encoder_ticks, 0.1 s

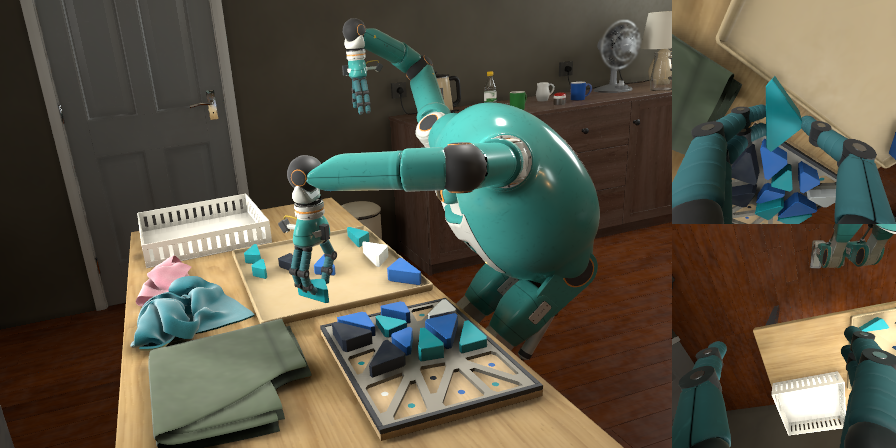R joints 84 131 -14 108 -44 115 119, 299 -400 1093, 0 0 -100, 0 100 0, 126, tips 0 -75 146, 12 74 147, -12 74 147. L joints 120 85 -85 89 -78 88 -107, 563 361 848, 0 0 -100, -74 -67 0, 34, tips 0 26 145, 12 -25 146, -12 -25 146. Torso joints 319. Base. Camera 658 1480 1361, -12 -94 -33, -98 16 -9
3000,3537,1883,3281,1543,3361,3407,126,0,-75,146,12,74,147,-12,74,147,3415,3018,1085,3064,1165,3044,829,34,0,26,145,12,-25,146,-12,-25,146,319,0,0,2048

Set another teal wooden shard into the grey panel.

3000,3538,1883,3282,1543,3361,3407,126,0,-75,146,12,74,147,-12,74,147,3402,3060,1085,3050,1167,3045,981,20,0,18,143,12,-19,145,-12,-19,145,319,0,0,2048
